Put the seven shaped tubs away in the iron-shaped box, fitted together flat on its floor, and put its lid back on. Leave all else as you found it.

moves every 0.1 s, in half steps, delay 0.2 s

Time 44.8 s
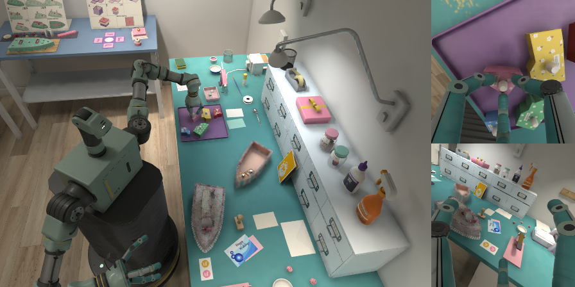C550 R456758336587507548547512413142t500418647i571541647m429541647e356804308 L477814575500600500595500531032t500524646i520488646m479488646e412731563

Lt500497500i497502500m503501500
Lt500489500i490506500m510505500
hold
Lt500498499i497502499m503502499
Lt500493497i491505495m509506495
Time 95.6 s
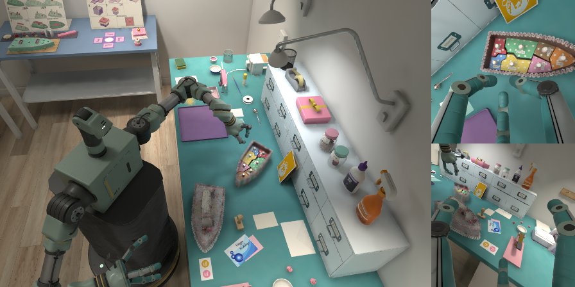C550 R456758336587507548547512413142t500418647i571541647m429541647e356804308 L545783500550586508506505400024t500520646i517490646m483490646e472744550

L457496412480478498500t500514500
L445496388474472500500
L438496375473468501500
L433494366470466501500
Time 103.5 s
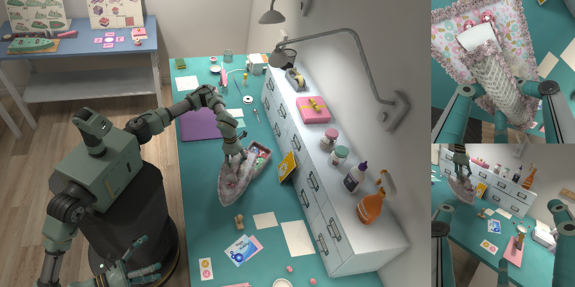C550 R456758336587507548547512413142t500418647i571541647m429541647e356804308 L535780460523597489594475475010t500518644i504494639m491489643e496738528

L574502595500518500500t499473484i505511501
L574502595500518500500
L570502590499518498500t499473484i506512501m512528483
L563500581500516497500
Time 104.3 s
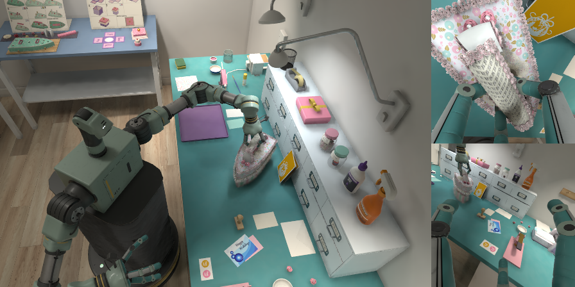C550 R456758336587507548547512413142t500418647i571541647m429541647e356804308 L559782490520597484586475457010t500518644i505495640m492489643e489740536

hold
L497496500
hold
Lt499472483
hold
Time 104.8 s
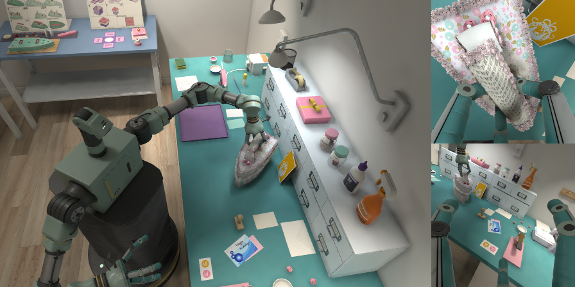C550 R456758336587507548547512413142t500418647i571541647m429541647e356804308 L561784492520597485586475456010t500518644i505495640m492489642e489740536

hold
L496494495t499472482
hold
hold
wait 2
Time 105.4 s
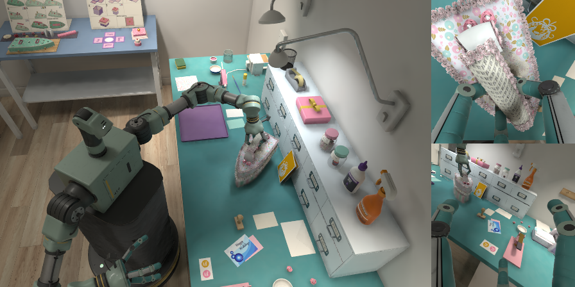C550 R456758336587507548547512413142t500418647i571541647m429541647e356804308 L560783491521597485586475456010t500518644i505495640m492489642e489740536

L498506501497502503500t499472482i507511502
L497518503493502503500t499471482
L497530503t499471482
L497532503t499471482
L497532500t499471482
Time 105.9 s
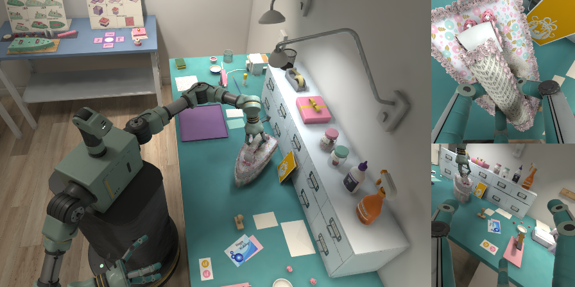C550 R456758336587507548547512413142t500418647i571541647m429541647e356804308 L560785491519597483586475455010t500518644i505495640m492489642e489741536

L497532500t499471482
L497532500t499471482
L497532500t499471482
L497536500t499471482
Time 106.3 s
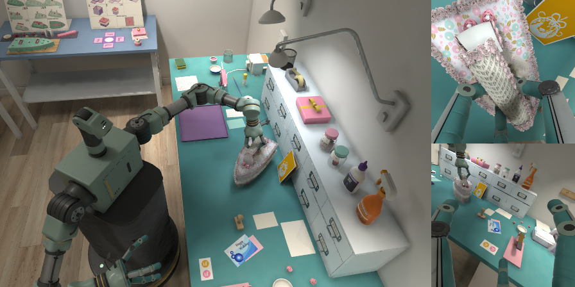C550 R456758336587507548547512413142t500418647i571541647m429541647e356804308 L560791491519596482586475456010t500518644i505495640m492489642e488743537

L498540501t500475487i485510488m520517483
hold
L499530506
hold
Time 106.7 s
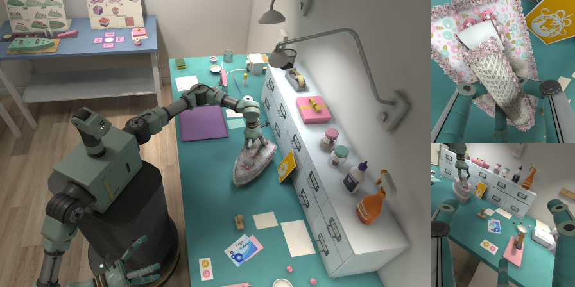C550 R456758336587507548547512413142t500418647i571541647m429541647e356804308 L560793491518597482586475456010t500521645i505498638m492490641e489744536

hold
hold
L500496500500500500500
hold
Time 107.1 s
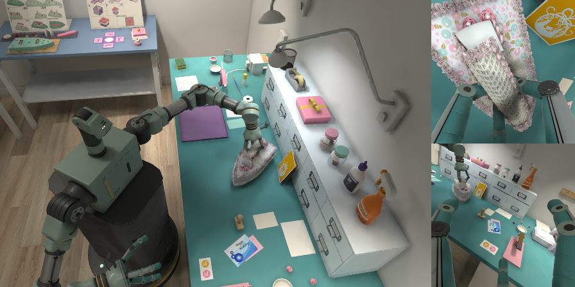C550 R456758336587507548547512413142t500418647i571541647m429541647e356804308 L560797491519596480586474456010t500519645i503496638m495487641e488745537

hold
L497498500
hold
L497496500500500500500
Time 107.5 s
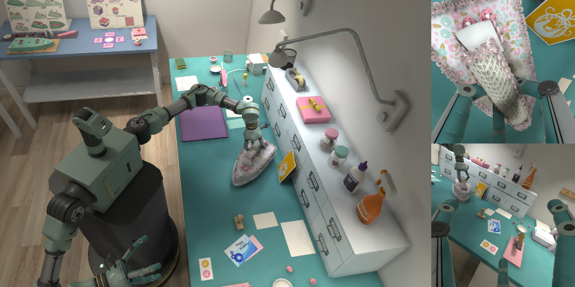C550 R456758336587507548547512413142t500418647i571541647m429541647e356804308 L560797491519596479586473456009t500518645i503496638m495487641e488745538

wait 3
Lt500476487i488510490m516518486
Lt500486493i498504498m507512493
Lt500508500i519492506m486500503
Lt500523502i534484509m470490506
Lt500526502i538482509m465488506
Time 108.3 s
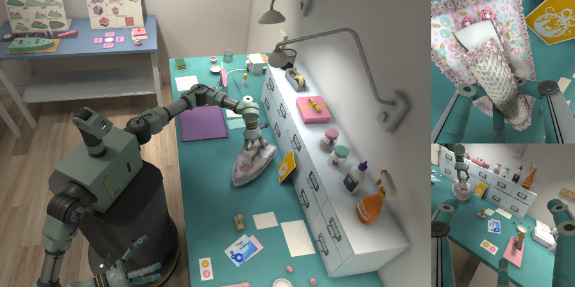C550 R456758336587507548547512413142t500418647i571541647m429541647e356804308 L560797491519596479586473457010t500518645i503496638m495487641e488745538

Lt500521501i531484505m468487503
Lt500508500i512493500m482495500
Li502498500m496500500
L497498500t500499500i497501500m503503500
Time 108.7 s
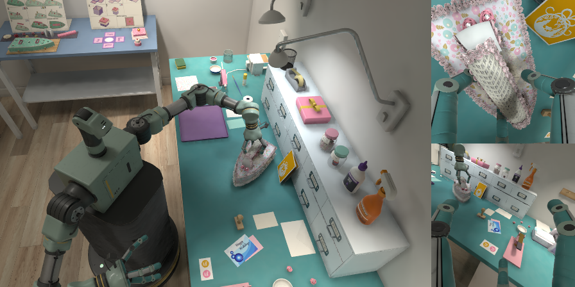C550 R456758336587507548547512413142t500418647i571541647m429541647e356804308 L560797491519596479586474456069t500543647i537480647m464477647e488745538

L494500502503500500500m505503500
L490504503506500501500
L487502506i499500500m502501500
L487496506
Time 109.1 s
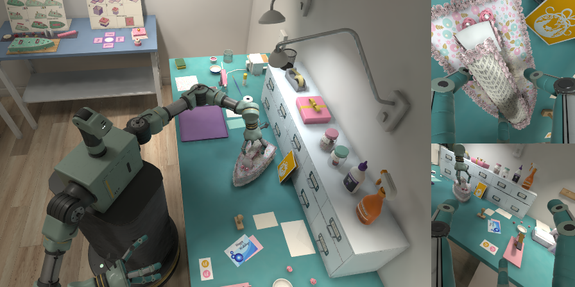C550 R456758336587507548547512413142t500418647i571541647m429541647e356804308 L560797491519596479586474456074t500544647i539478647m460477646e488745538

L485474510
L483448511
L483422514502500496500
L482406509505498491500
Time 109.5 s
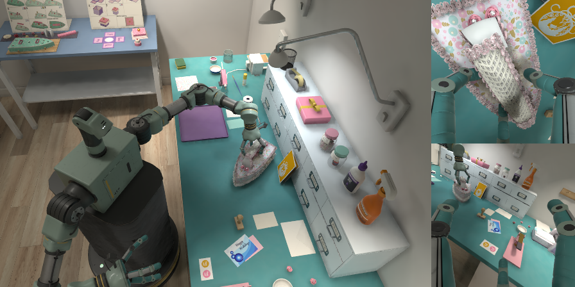C550 R456758336587507548547512413142t500418647i571541647m429541647e356804308 L558797492518597482586475456072t500544646i538478647m462478646e487745539

L483390498516496472500
L486382489526492453500
L488384482533492442500
L491396479533492442500
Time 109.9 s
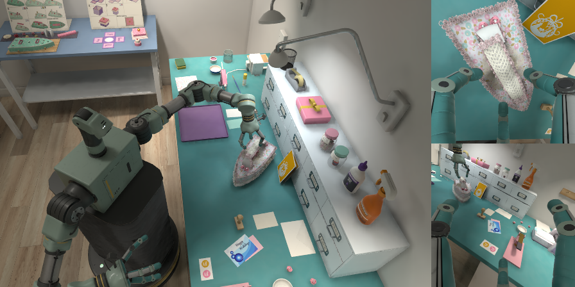C550 R456758336587507548547512413142t500418647i571541647m429541647e356804308 L556782494524596485585471456072t500544646i538478647m462478646e484741541

L493418482526494453500
L496442485519494466500
L497468493
L497486497504498492500
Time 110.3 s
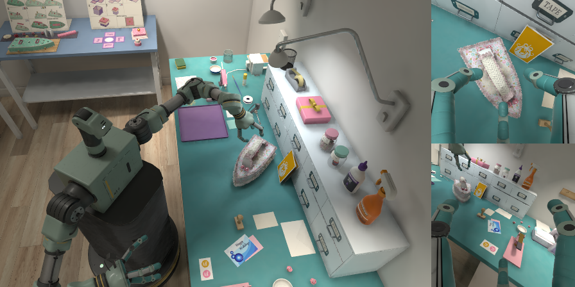C550 R456758336587507548547512413142t500418647i571541647m429541647e356804308 L555764492555584504575454452072t500544646i538478647m462478646e483738542

hold
hold
hold
hold
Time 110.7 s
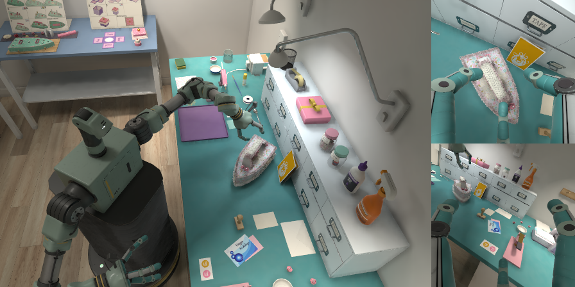C550 R456758336587507548547512413142t500418647i571541647m429541647e356804308 L555760491561579508572450452072t500544646i538478647m462478646e483738541

hold
hold
L498498501
hold
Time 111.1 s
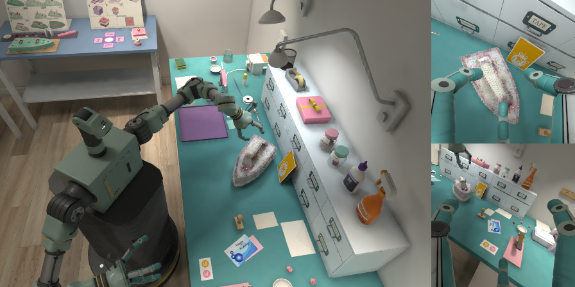C550 R456758336587507548547512413142t500418647i571541647m429541647e356804308 L555760491561579508571450452072t500544646i538478647m462478646e483738541

hold
hold
L497498500
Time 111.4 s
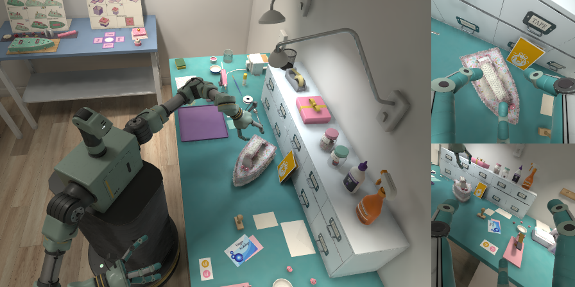C550 R456758336587507548547512413142t500418647i571541647m429541647e356804308 L555760491561579508572450452072t500544646i538478647m462478646e483738541

done
